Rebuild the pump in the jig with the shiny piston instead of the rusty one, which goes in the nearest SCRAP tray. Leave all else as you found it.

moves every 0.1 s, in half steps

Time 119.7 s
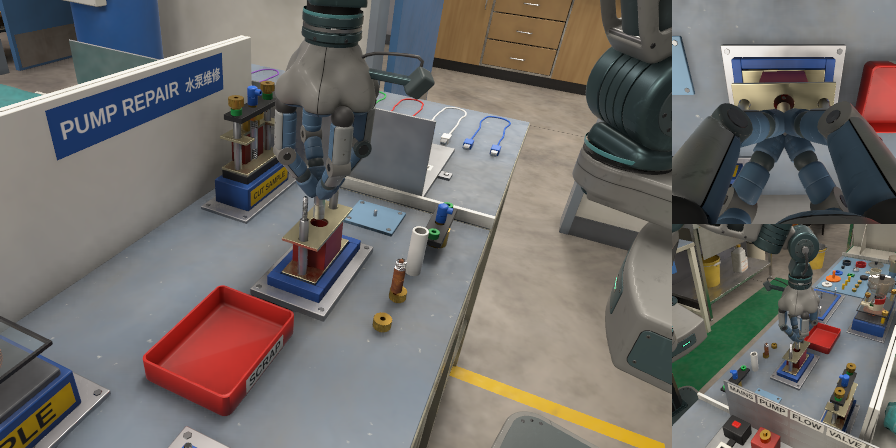C532 R503570381499600499406499465000t500492658i509500658m500510658r490500657e571483393

R502514500498500501500
R500526498
R500536500
R501538502
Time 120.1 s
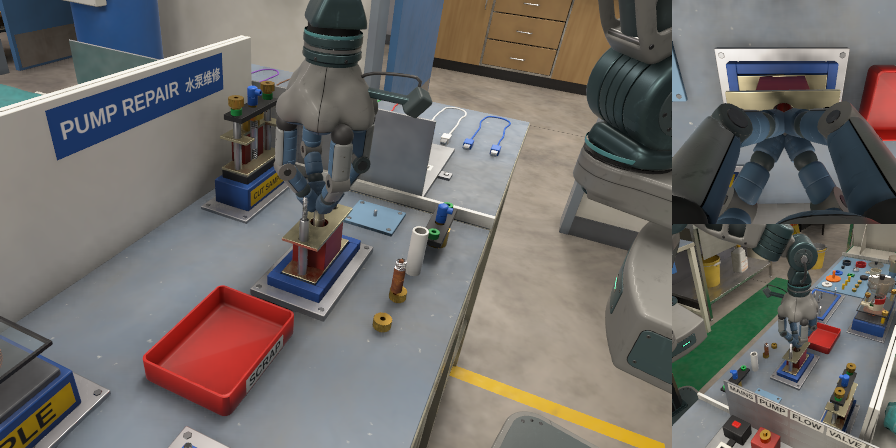C532 R503576381499600499406499465000t500492658i509500658m500510658r490500657e570484393

R501532502
R500520500
hold
R500502500
Ri478501485r521501487
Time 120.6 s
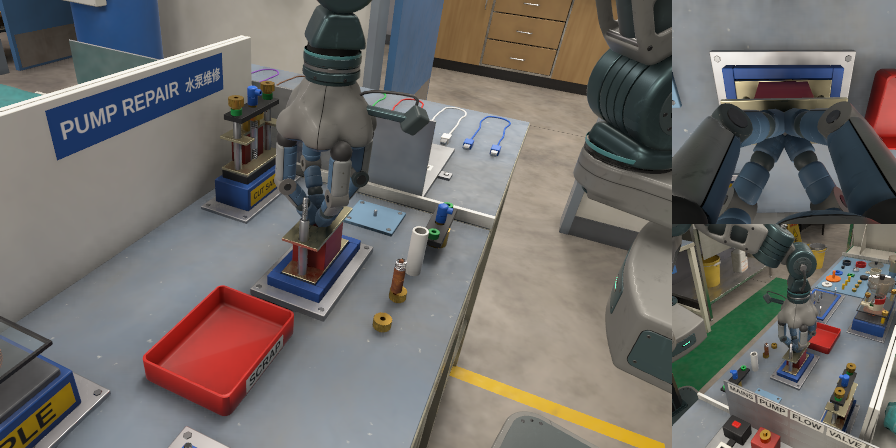C532 R503580381499600499406499465000t500492658i509500658m500510658r490500657e568485393

hold
Rt500512493i483501489m500481488r516501490
Rt500504498i494500497m500493497r506500497
Rt500499500i501500500m500501500r499500500
Rt500497500i503500500m500503500r497500500
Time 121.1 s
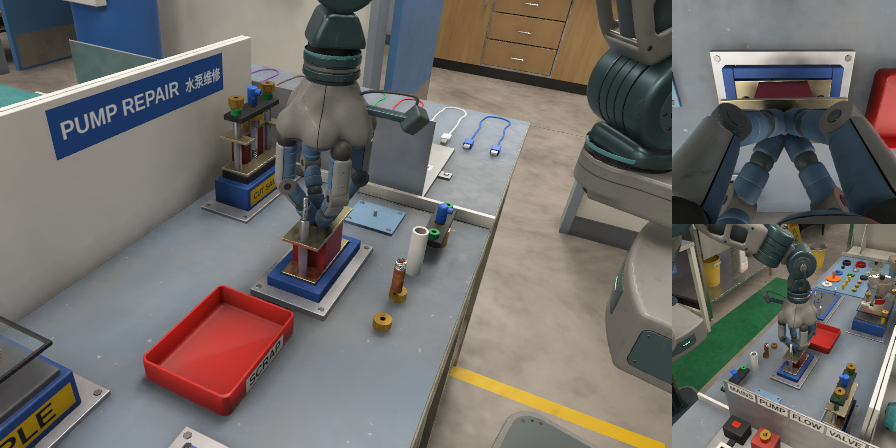C532 R503580381499600499406498465001t500491658i511500658m500511658r489500658e568485393

Rt500495500i505500500m500505500r495500500
Rt500485499i514500499m500514499r486500499
Rt500484499i511500500m500515499r489500500
Rt500486499i507500500m500513499r493500500
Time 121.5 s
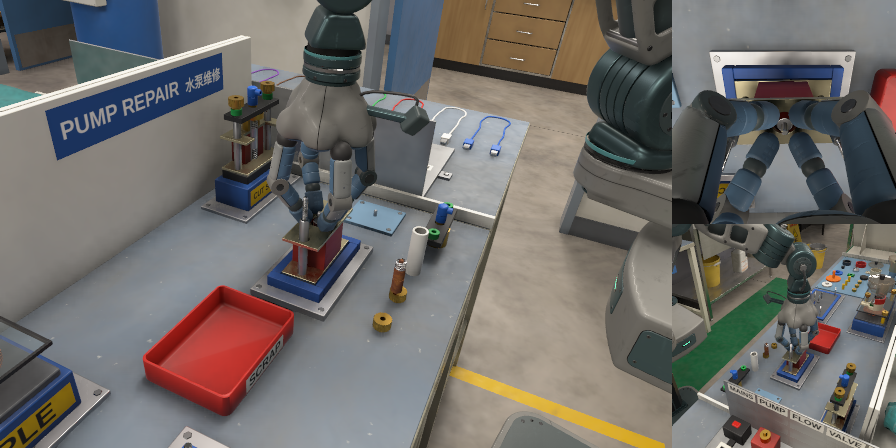C532 R503580381499600499406499465025t500478657i521500657m500522657r479500657e568485393

R500500500m500503500
Rt500502501m500497500r498500501
Rt500505501
Rr498500501
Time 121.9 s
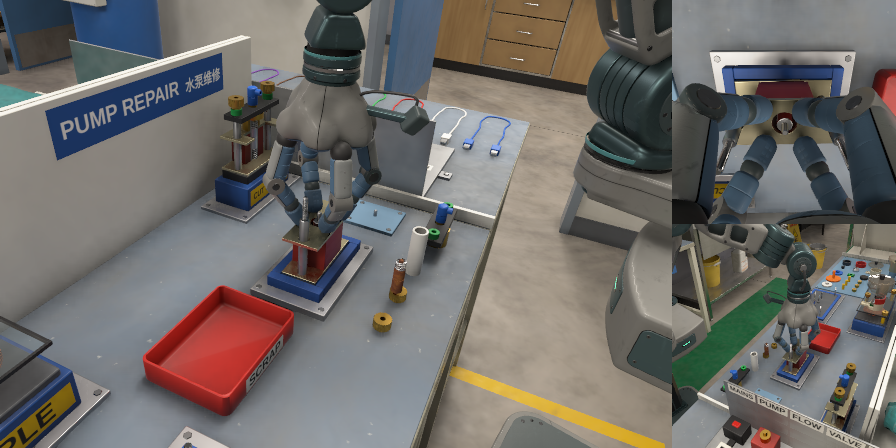C532 R503580381499600499406499465030t500475657i523500657m500524657r477500657e568485393

Rt500501499i497500499m500498499r502500499
Rt500506497i488500495m500489496r512500495
Rt500511495i481500491m500482492r519500491
Rt500512494i481500490m500481490r519500490
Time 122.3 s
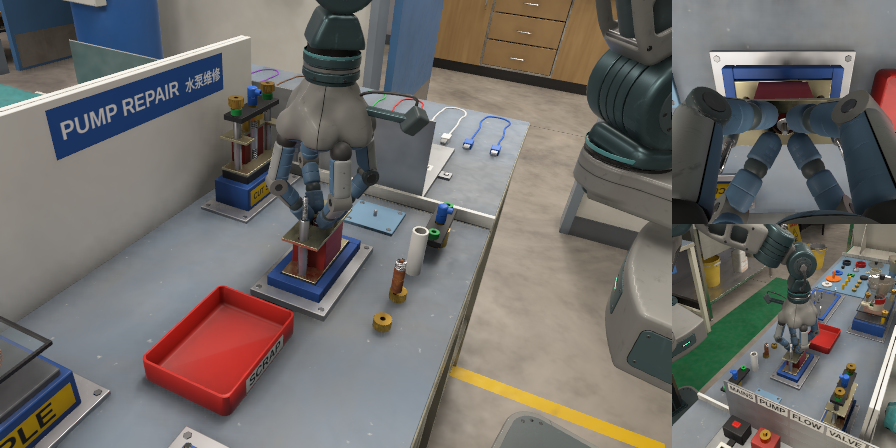C532 R503580381499600499406499465013t500482654i513500653m500514654r487500653e568485393

R500496500t500495503i510500504m500508504r490500504
R500486500i516500507m500515507r485500507
R500474500i518500507m500517508r483500507
R502452500i507500503m500507503r494500503
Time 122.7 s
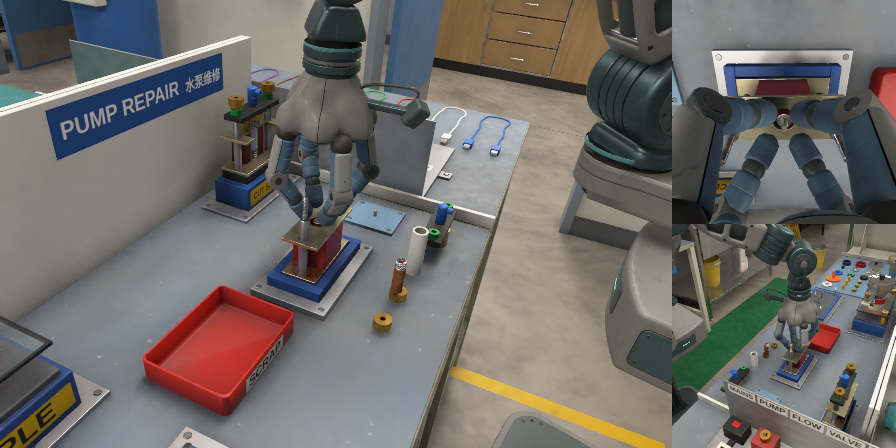C532 R503577381499600499406499465025t500478657i523500658m500522657r478500657e569484393

R509440496i501500500m500501500
R540458481i498500499r502500499
R570484466500500498500i498500499
R584500461
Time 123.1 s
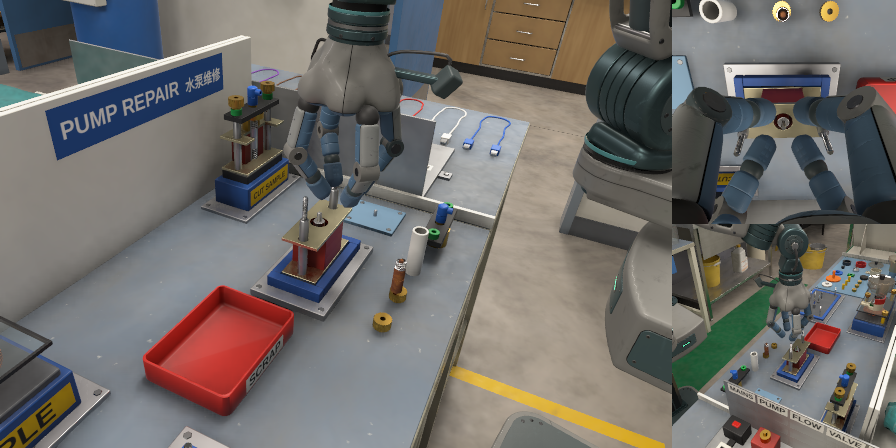C532 R511569377499600499406499465026t500478657i524500658m500523657r477500658e578480394

R580508462
R568518467500500498500
R554526474
R533534483500500498500
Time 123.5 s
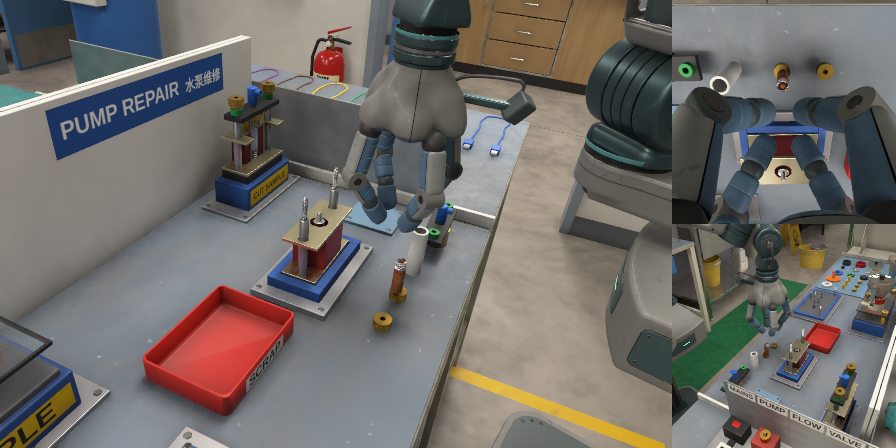C532 R525572370499600499406499465026t500478657i523500657m500523657r478500657e587478394

R516536492
R507528498
R502518500
R500508502500500500500
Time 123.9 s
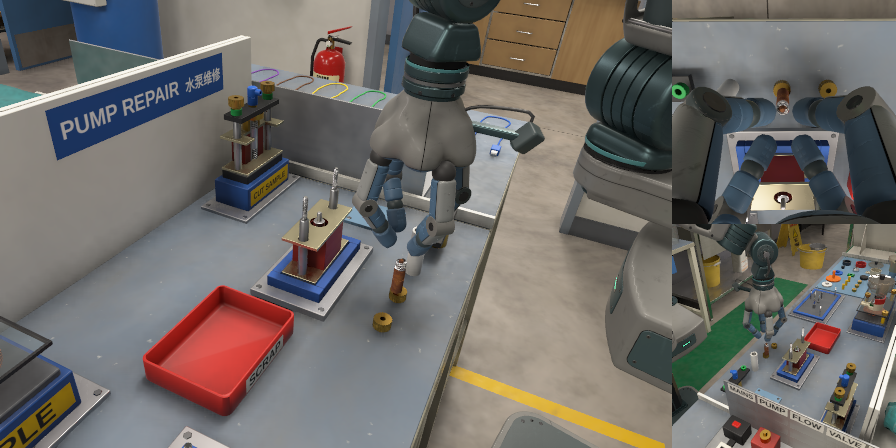C532 R528578369500600499406500465026t500478657i523500657m500523657r478500657e586478393

hold
R500500500
hold
R500502500
R500512500
R500524500
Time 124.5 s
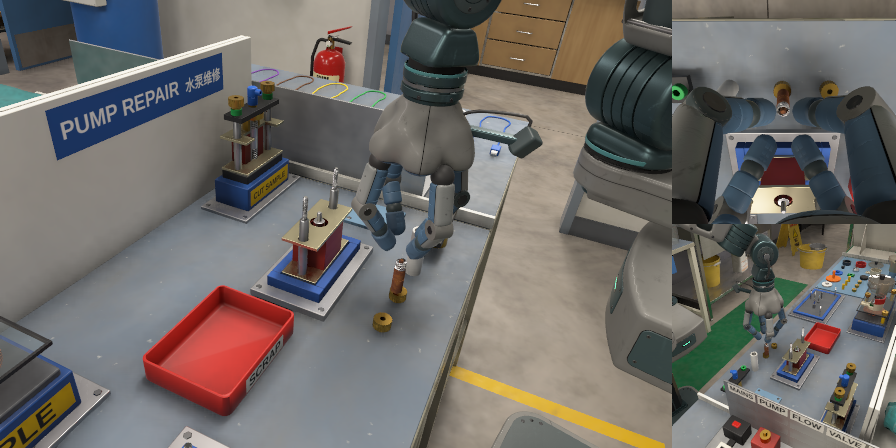C532 R528580369500600500406500465026t500478657i523500657m500523657r478500657e585478393

R500532502
R500534502
R500528502
R500518500
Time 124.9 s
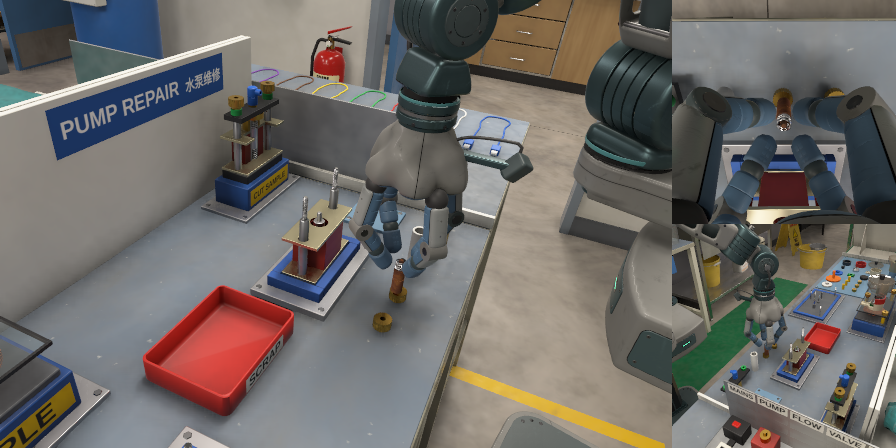C532 R527586369500600500406500465026t500478657i523500657m500523657r478500657e582479391

R502510500
hold
hold
hold
R500498500t500505500i495500500m500495500r504500500
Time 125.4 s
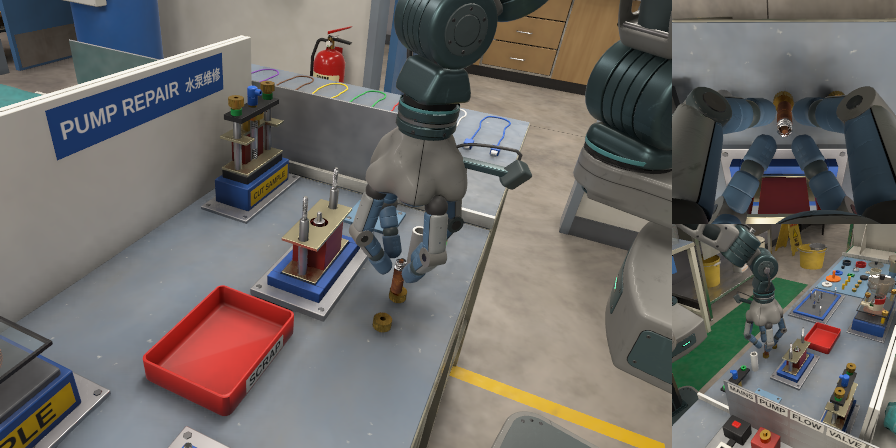C532 R528588369500600500406500465026t500478657i523500657m500523657r478500657e581479391

R500496500
R500490500t500505500i495500500r504500500
R500484500t500505500i495500500m500495500r505500500
R500480500t500505500i495500500m500495500
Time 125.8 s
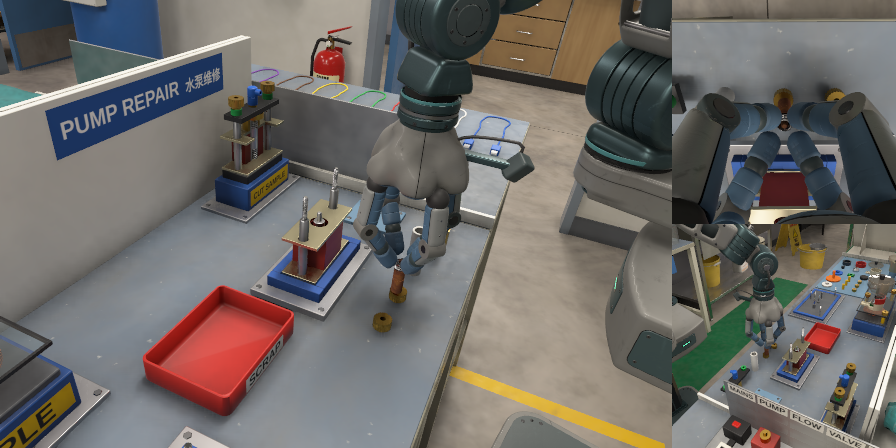C532 R528585369500600500406500465013t500485658i516500658m500516657r483500657e582479392

R500482500t500505500i495500500m500495500r505500500
R500490500t500505500i495500500m500495500r505500500
Rt500505500i495500500m500495500r505500500
Rt500505500i495500500m500495500r505500500
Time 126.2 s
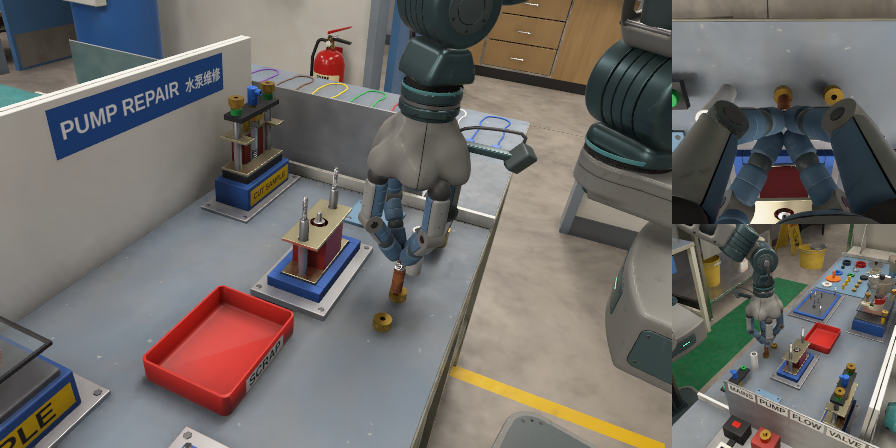C532 R528583369500600500406500465003t500489658i512500658m500512658r487500658e584479392

R500500500t500505499i494500499m500494499r506500499
Rt500495499i503500499m500504499r497500499
Rt500488499i511500499m500511499r490500499
Rt500489499
hold
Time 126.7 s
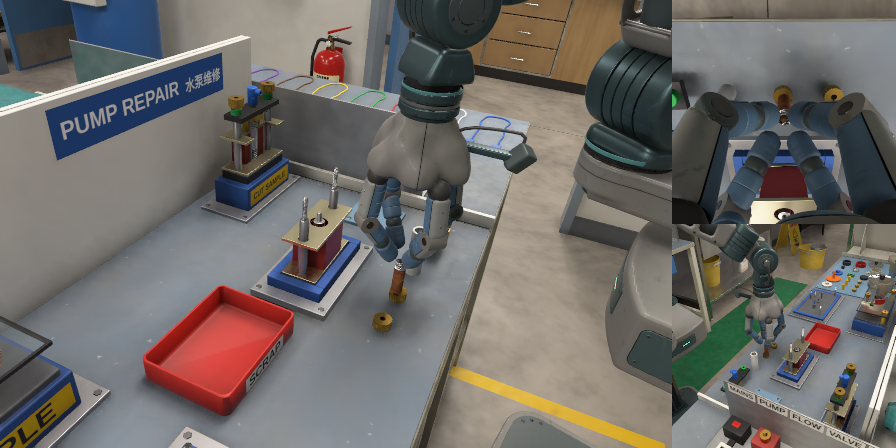C532 R528583369500600500406500465020t500480658i520500658m500519658r481500658e584479392

hold
Rt500499500
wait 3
R500506500
R500512500
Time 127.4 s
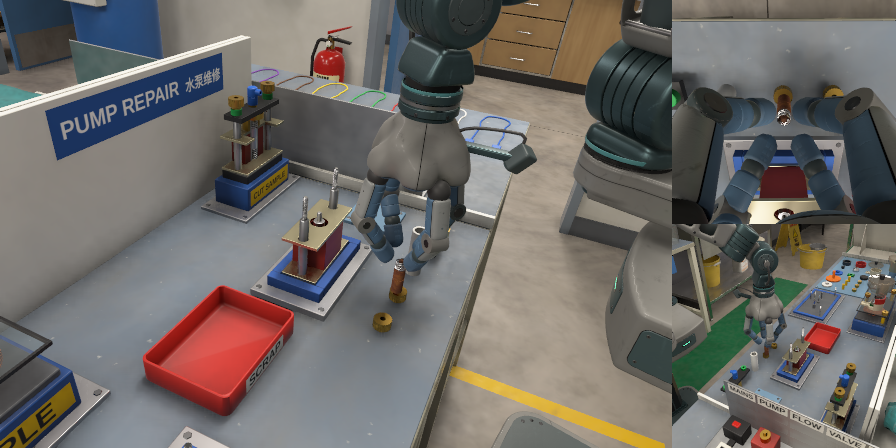C532 R528584369500600500406500465025t500478658i523500658m500522658r478500658e583479392

R500516500
R500516500
R500512500
R500508500
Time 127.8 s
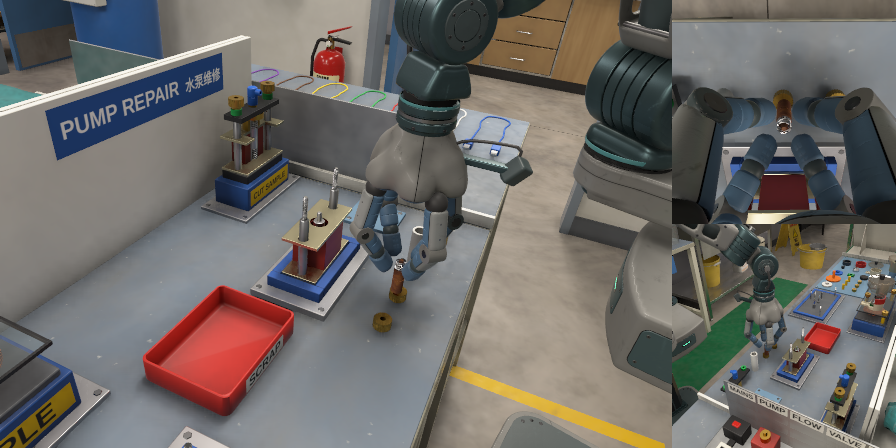C532 R528587369500600500406500465025t500478658i523500658m500522658r478500658e582479391

hold
hold
hold
Rt500506500i493500500m500494500r506500500
hold
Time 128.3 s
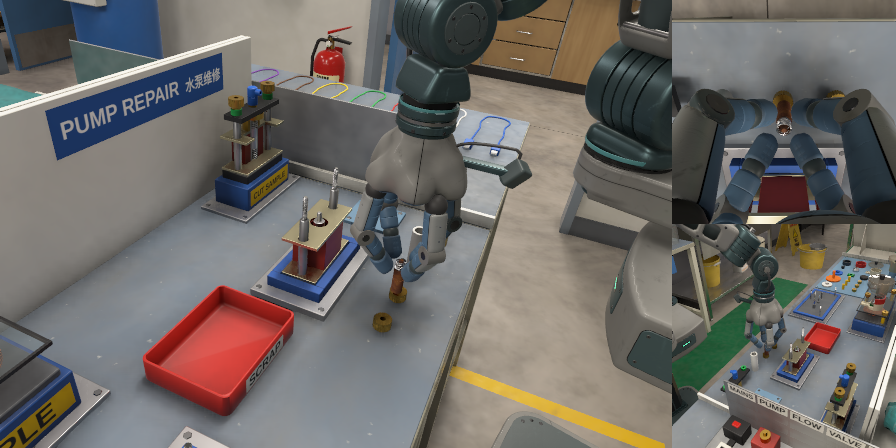C532 R528587369500600500406500465020t500481658i520500658m500519658r480500658e581479391

Rt500506500i493500500m500494500r506500500
Rt500506499i493500499m500494499r506500499
Rt500506500i493500500m500494500r506500500
Rt500503500i496500500m500495500r506500500
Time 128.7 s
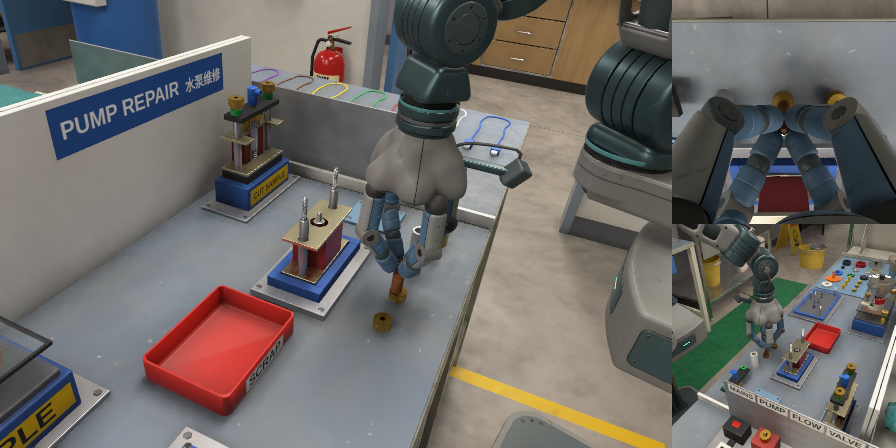C532 R528587369500600500406500465009t500486658i514500659m500514658r486500659e581479391

Rt500503498i494500496m500495497r505500497
Rt500506496i489500493m500490494r510500494
R500502500t500509494i485500490m500486491r514500491
Ri486500492
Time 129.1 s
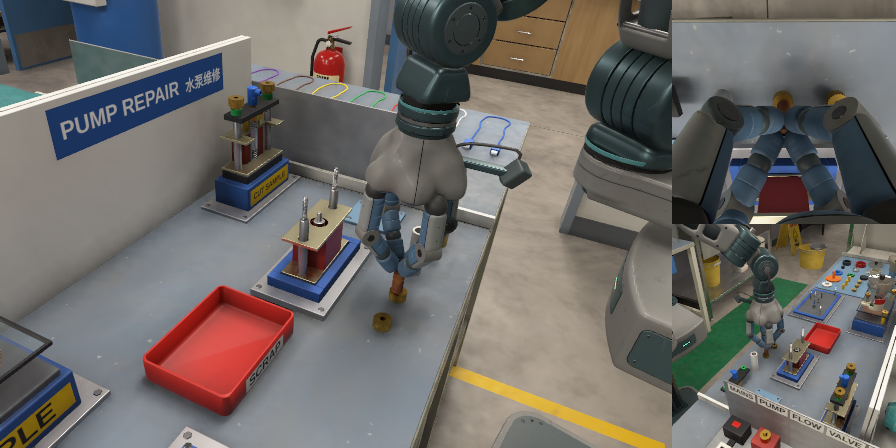C532 R528587369500600500406500465007t500487657i513500657m500513657r487500657e581479391

R500494500t500508496
R500486500
R500480500
R500480500
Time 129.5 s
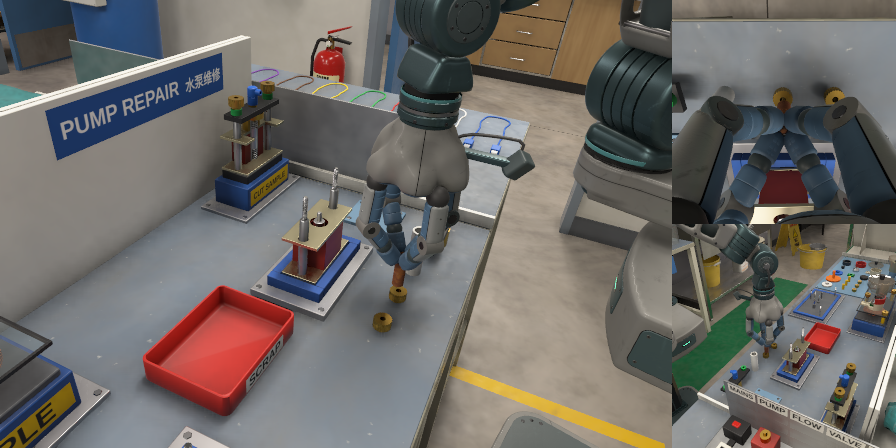C532 R528584369500600500406500465007t500487657i513500657m500513657r487500657e583479392

R500484500
hold
R500498500
hold
hold
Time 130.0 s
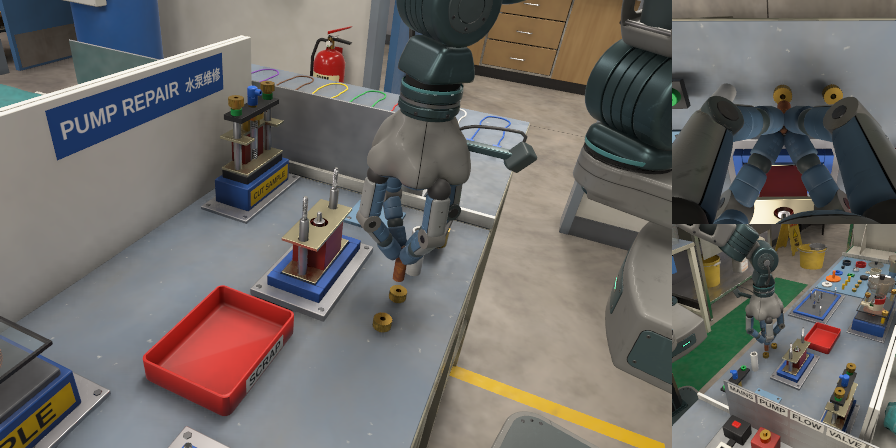C532 R528583369500600500406500465007t500487657i513500657m500513657r487500657e584479392

R498484500
R491470496
R467462482
R438466466
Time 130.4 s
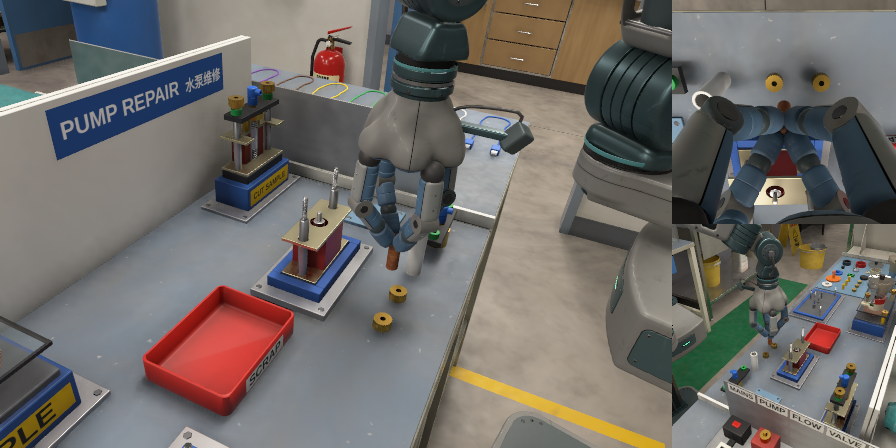C532 R523577367500600499406500465007t500487657i513500657m500513657r487500657e584478392

R417476454
R405486450
R403492449
R403496449
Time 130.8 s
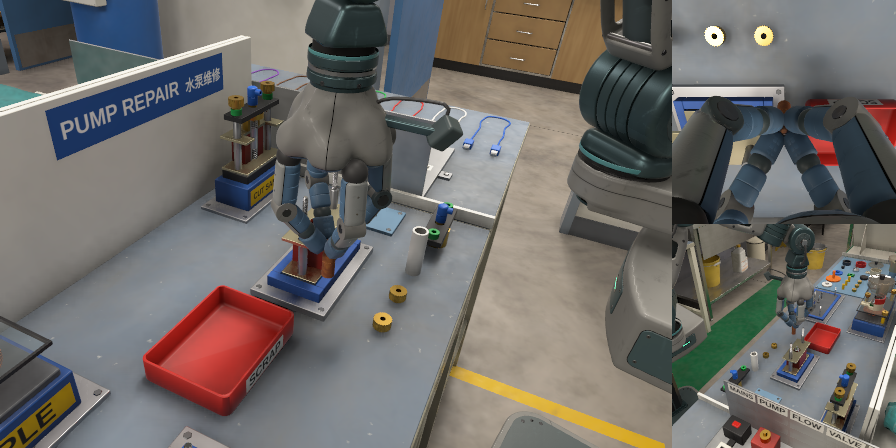C532 R503574356501600500406501465007t500487657i513500657m500513657r487500657e568483382

R403500449
R405500450
R415500454501500502500
R427504461
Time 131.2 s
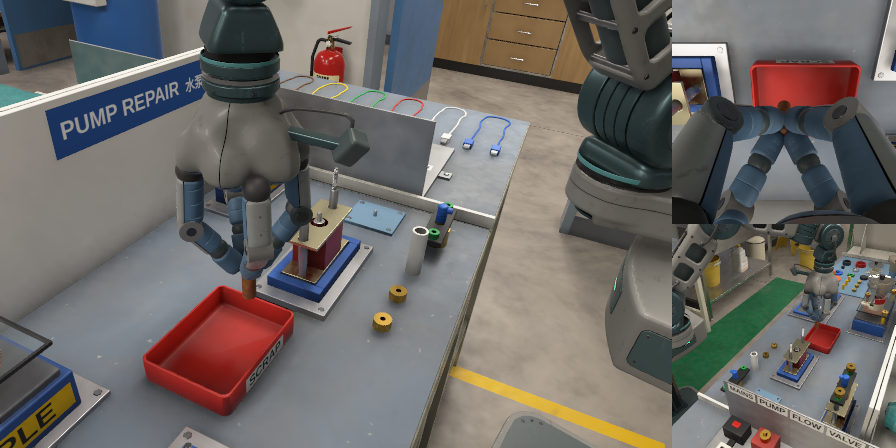C532 R484574346501600500406501465007t500487657i513500657m500513657r487500657e552492371

R456520477
R485538492
R500536502
R501524502
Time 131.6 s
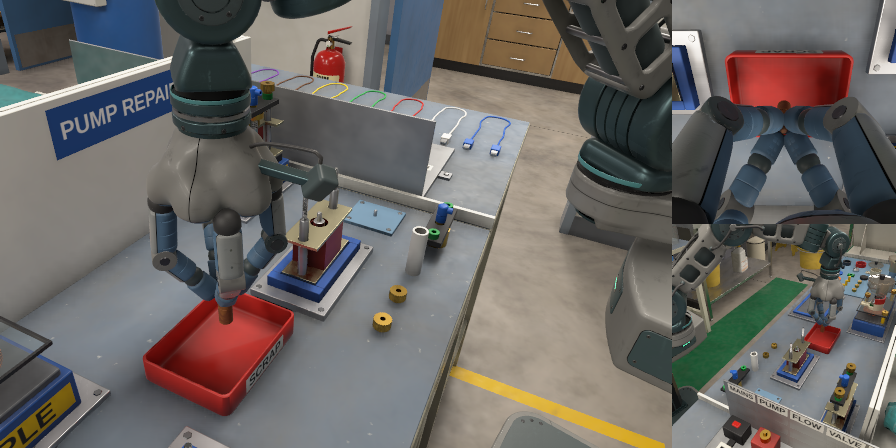C532 R481580344500600500406500465007t500487657i513500657m500513657r487500657e546497368

R500510500
hold
hold
R500500500
R500504500
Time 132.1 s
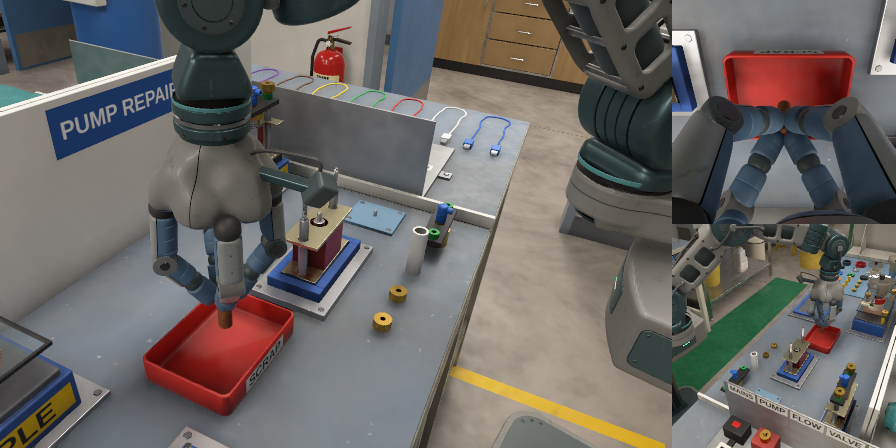C532 R480581344500600500406500465007t500487657i513500657m500513657r487500657e546498368

R500514500e497510505
R500526500
R500532502
R500534500
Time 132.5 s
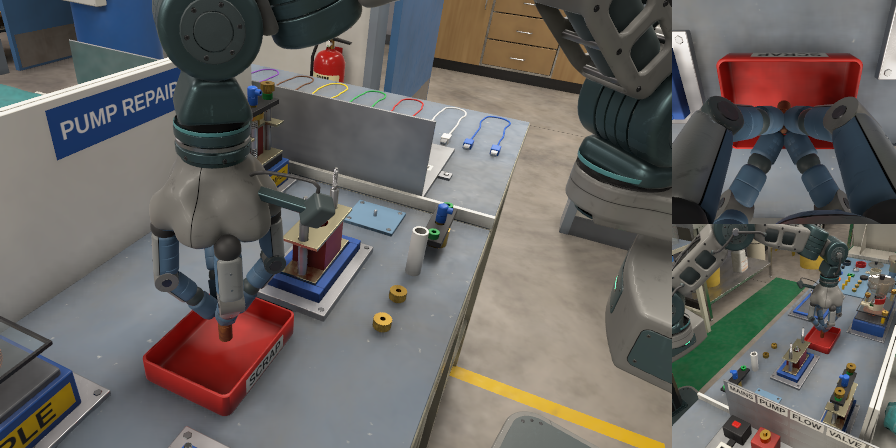C532 R480587344500600500406500465007t500487657i513500657m500513657r487500657e545500368

R500528500
R500518500
hold
R500502500
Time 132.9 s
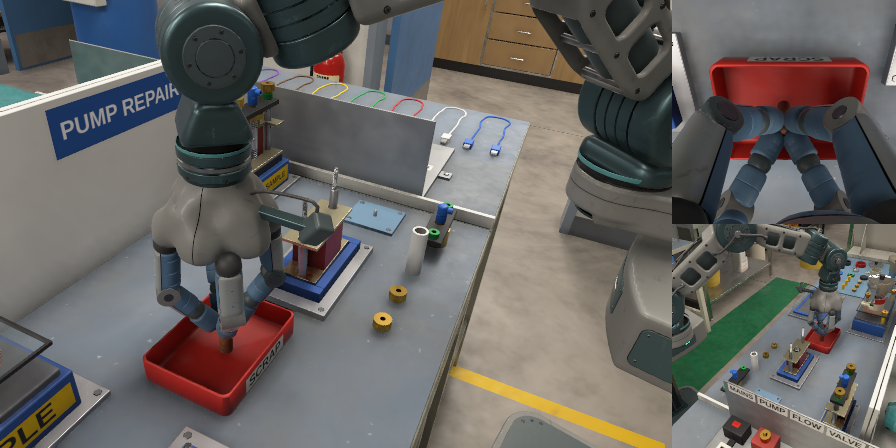C532 R480590344500600500406500465007t500487657i513500657m500513657r487500657e544501368

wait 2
Rt500507496i488499494m500489494r513499493
Rt500506497i490499495m500491495r511499494
Rt500505498i491499496m500492496r509499495
Rt500504498i492499496m500492496
Ri493499496m500493496r508499495
Rt500504498i493499497m500494497r507499496
Ri493499497r507499496
Rt500503499i494499497r507499497
Ri494499497m500495498r506499497
Ri495499498
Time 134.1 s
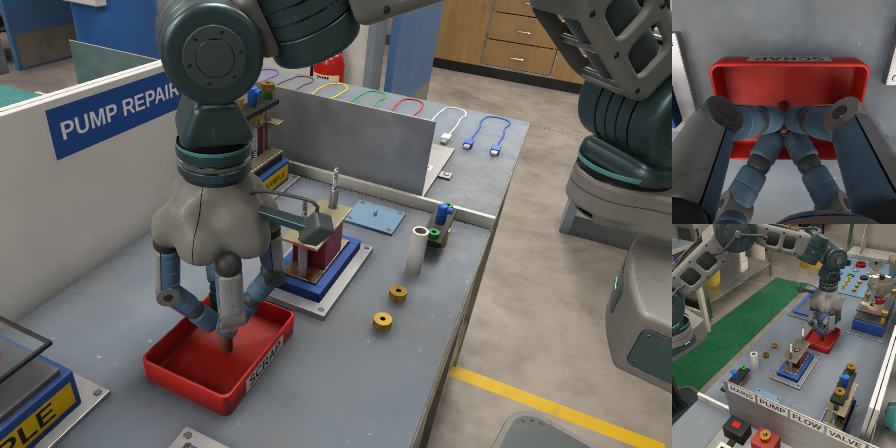C532 R480590344500600500406500465008t500486657i513500658m500514657r486500657e544501368

Rt500502499i495499498m500496498r505499498
Ri496499498r505499498
Ri496499498r505499498
R500500500i496499498r505499498
R500496500i496499498m500497499r505499498
R500494500i496499498r505499498
R500490500i496499498r505499498
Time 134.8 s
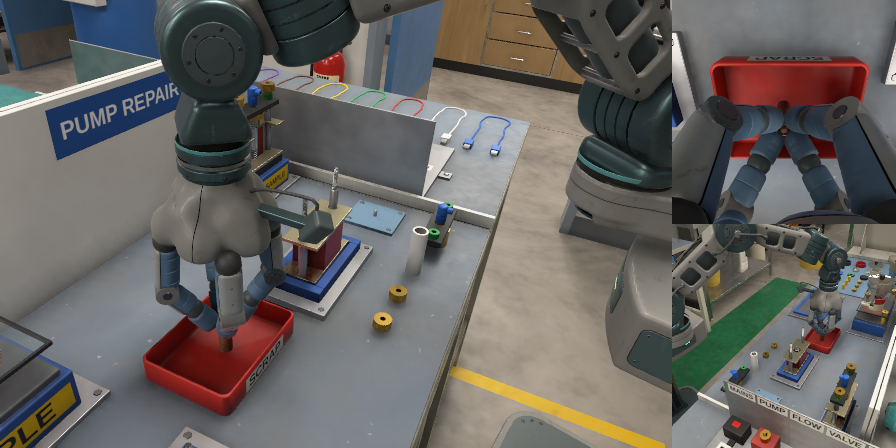C532 R480590344500600500406500465009t500486657i514500658m500514657r486500657e544501368

R500486500
R502484500i496499498m500496498r504499498
R502484500i496499498
R500486500i496499498
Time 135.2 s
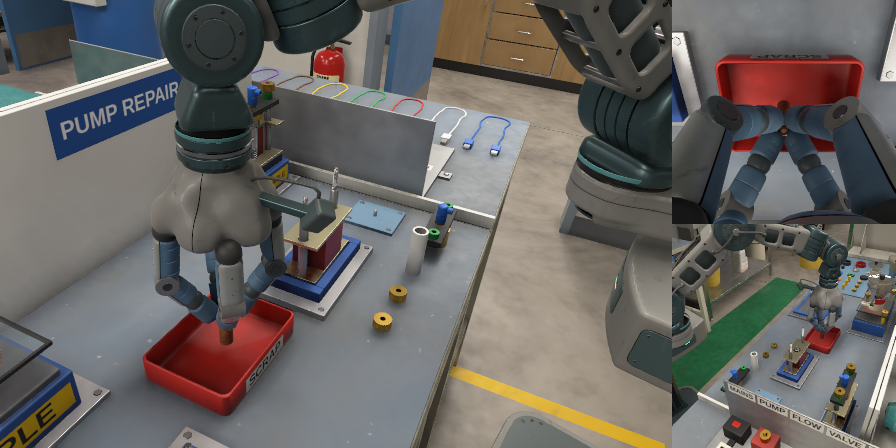C532 R481587344500600500406500465009t500486657i514500658m500514657r486500658e545500368

Ri496499498
R500498500
hold
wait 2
R500506500
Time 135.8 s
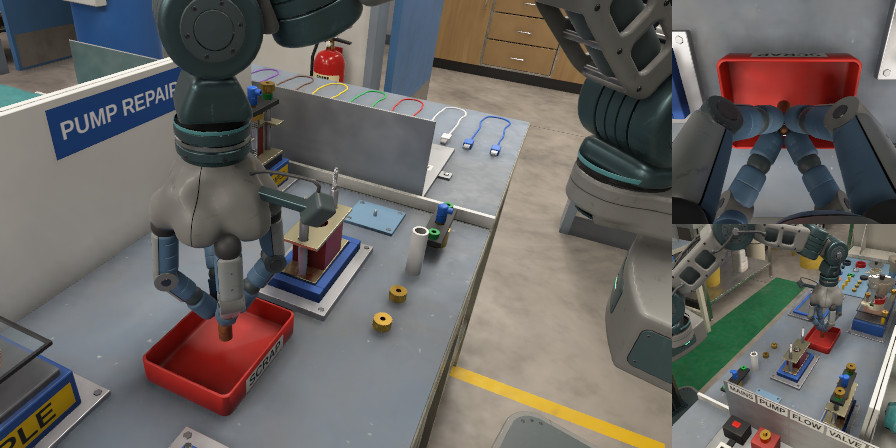C532 R480586344500600500406500465009t500486657i514500658m500514657r486500657e545500368

R500512500
R500518500
R500518500
R502514500
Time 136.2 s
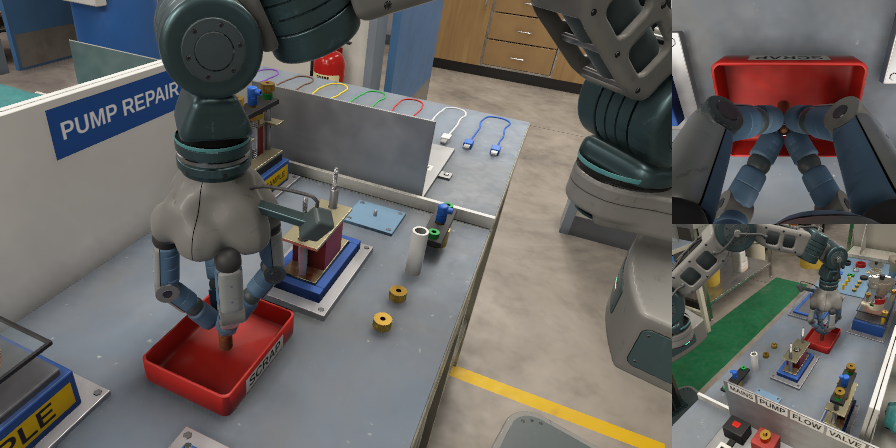C532 R480590344500600500406500465009t500486657i514500658m500514657r486500657e544501368

R502508500
R500504500
hold
hold
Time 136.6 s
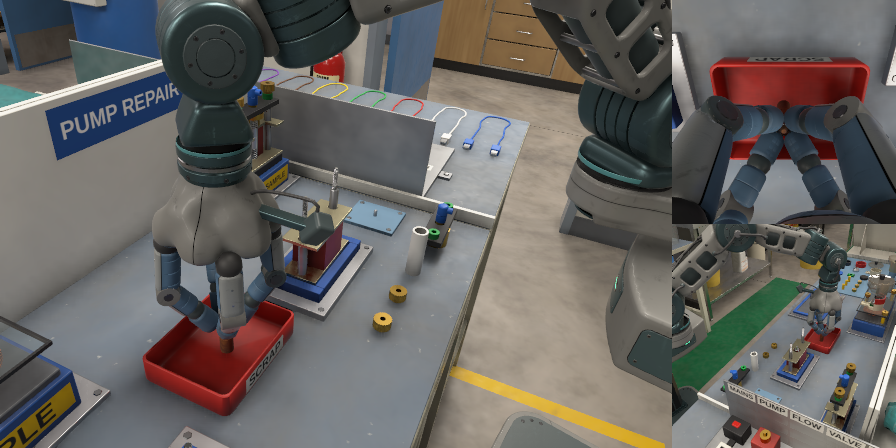C532 R480590344500600500406500465009t500486657i514500658m500514657r486500657e544501368

hold
Rt500501500i498500499m500498499r502500499
Rt500499500i499500500m500499500r501500500
Rt500498500i502500500m500502500r498500500
Rt500496500i504500500m500505500r496500500
Rt500493500i508500500m500507500r493500500
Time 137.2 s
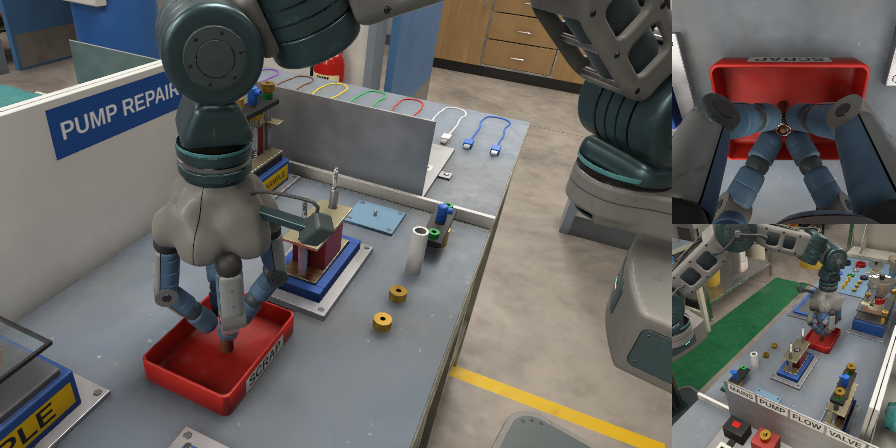C532 R480590344500600500406500465015t500483657i517500658m500517657r483500658e544501368

Rt500495500i506500500r494500500
hold
Rr499500500
hold
R500498500
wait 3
Rt500505500i494500500m500495500r505500500
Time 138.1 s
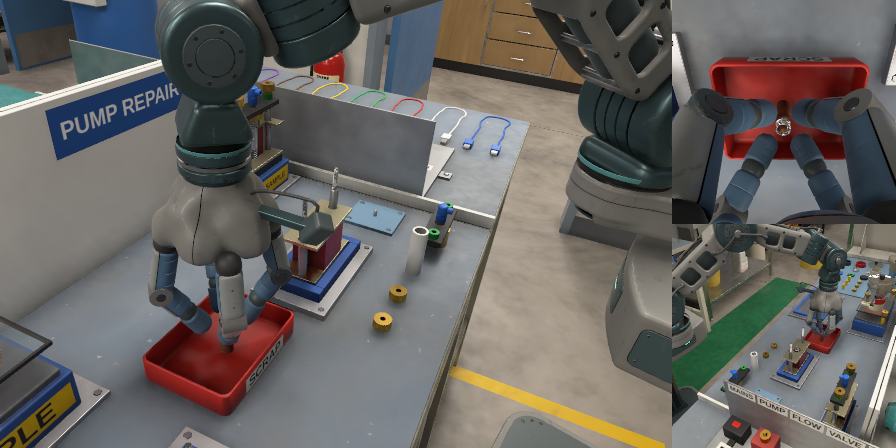C532 R480590344500600500406500465024t500479657i522500658m500522658r479500658e544501368

hold
Rt500505500i494500500m500495500r506500500
Rt500505500i494500500m500495500r506500500
Rt500505500i494500500m500495500r506500500
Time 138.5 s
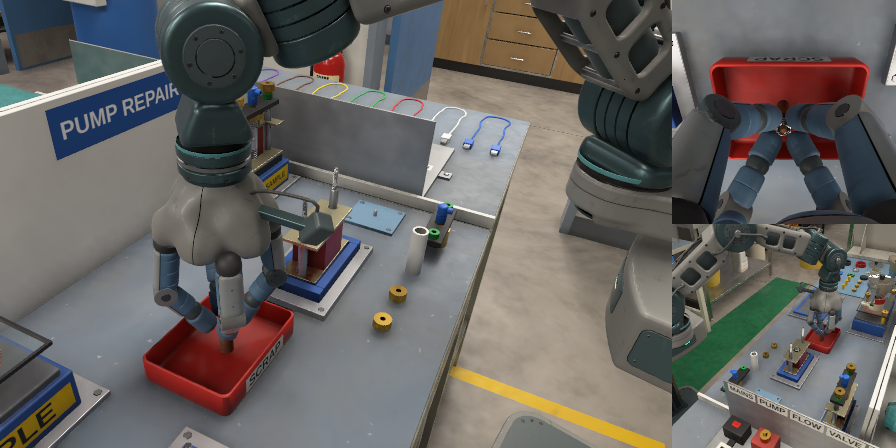C532 R480590344500600500406500465012t500485658i515500658m500516658r485500658e544501368

Rt500505500i496500500m500494500r503500500
Rt500502499i496500498m500497499r504500498
Rt500502498i495500497m500496498r505500497
Rm500497497
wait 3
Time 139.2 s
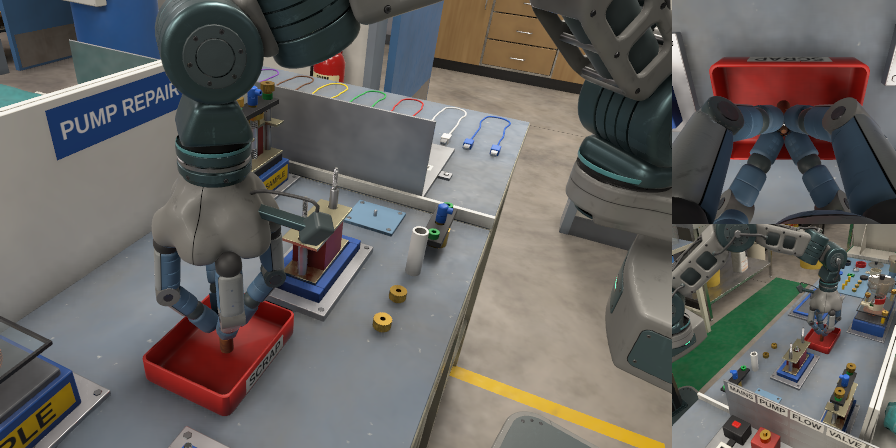C532 R480590344500600500406500465009t500486658i514500658m500514657r486500658e544501368

R500496500
R500492500
R500486500
R500484500
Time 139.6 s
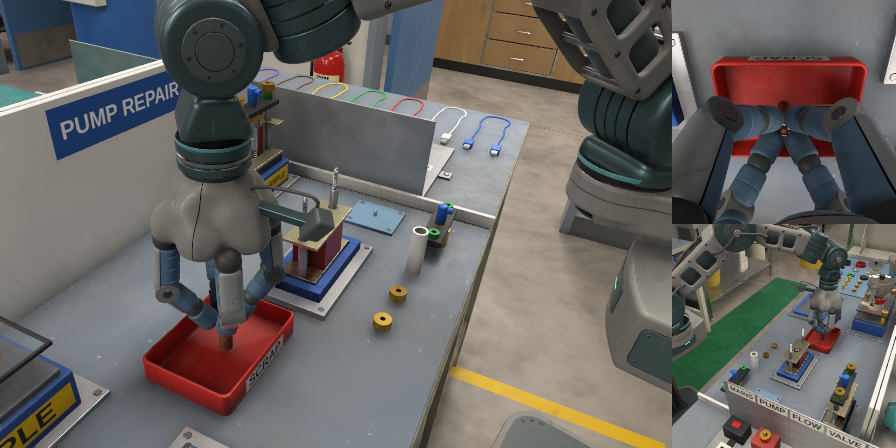C532 R480589344500600500406500465009t500486658i514500658m500514657r486500658e544500368

R500482500
R502484500
hold
hold
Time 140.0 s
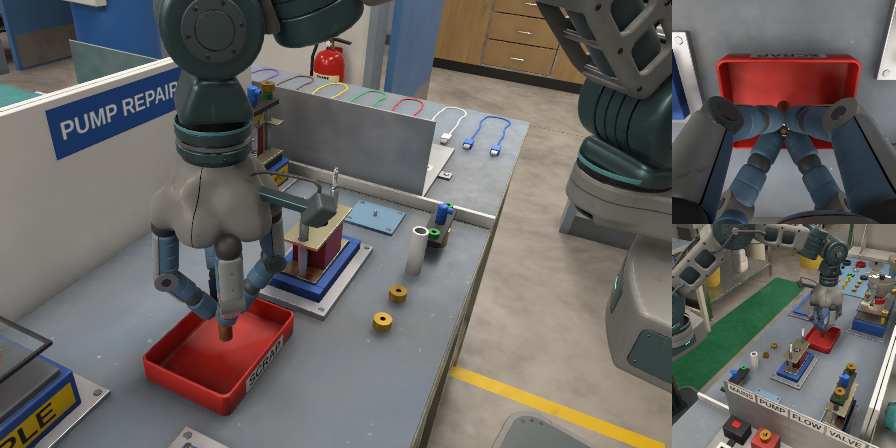C532 R481586344500600500406500465009t500486658i514500658m500514657r486500658e545499368

hold
hold
Rt500504498i493500496m500495498r506500497
R500496500t500507497i489500494m500490496r511500495
R500484500t500510495i484500491m500485492r516500491
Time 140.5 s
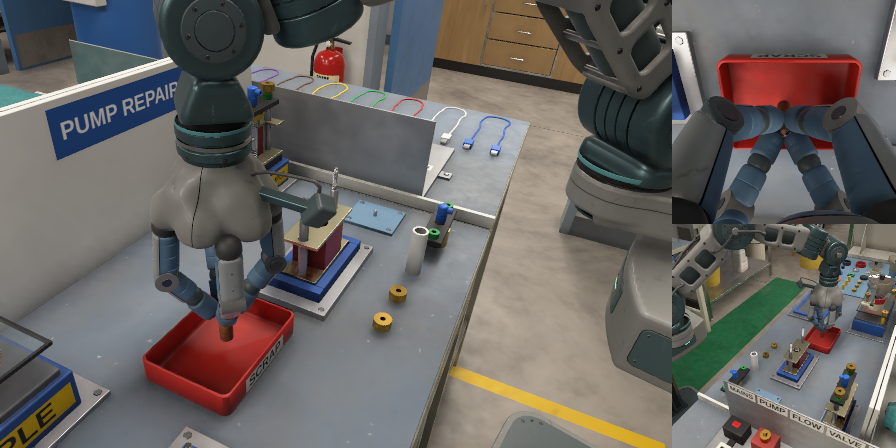C532 R481586344500600500406500465008t500487657i513500658m500514657r486500658e545499368

R500468502i484500491r517500491
R502442507
R509420515i484500491
R519410530
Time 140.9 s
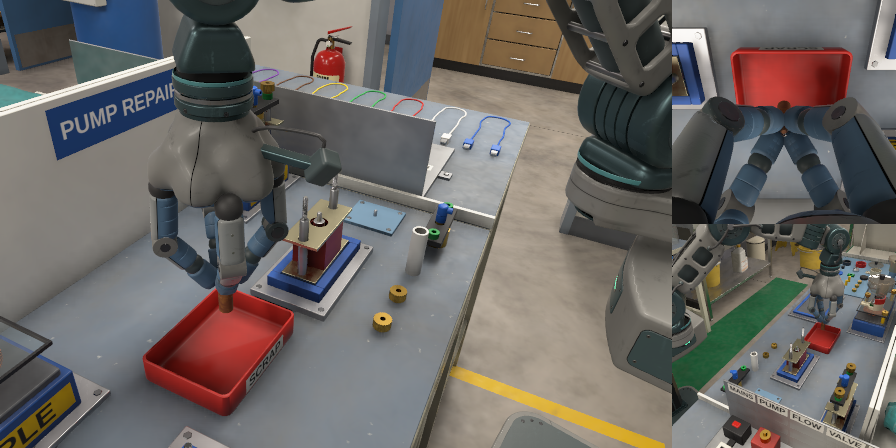C532 R481574346500600500406500465007t500487657i513500658m500513657r487500658e548496369

R530414547
R539428565
R547444576
R553460585
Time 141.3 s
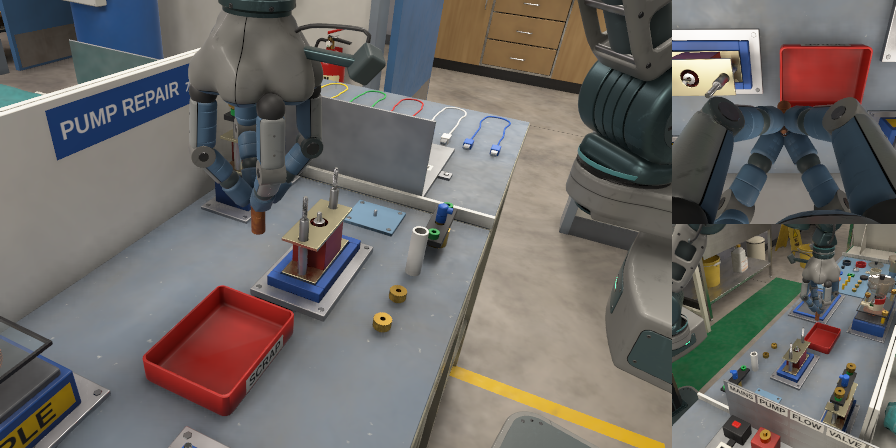C532 R489559358499600500406499465007t500487657i513500658m500513657r487500658e558487378

R554472588
R556482590
R555490592
R555498592
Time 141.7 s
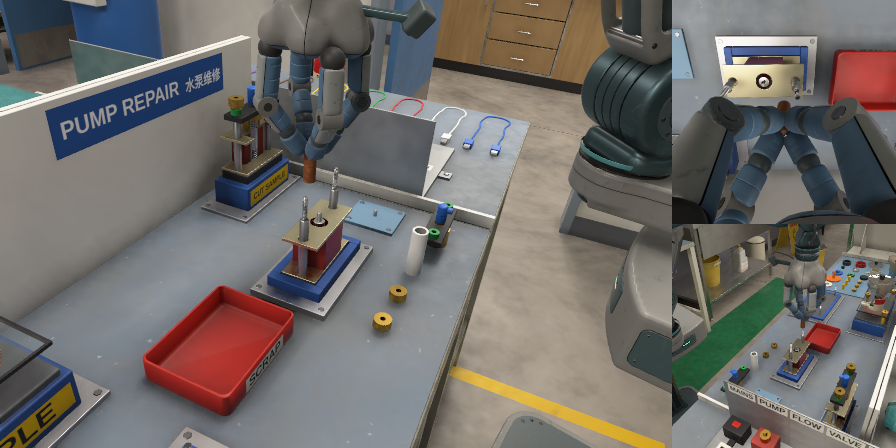C532 R501555377499600500406499465007t500487657i513500658m500513657r487500658e572481390

R555502592
R558508591
R556516590
R554528588
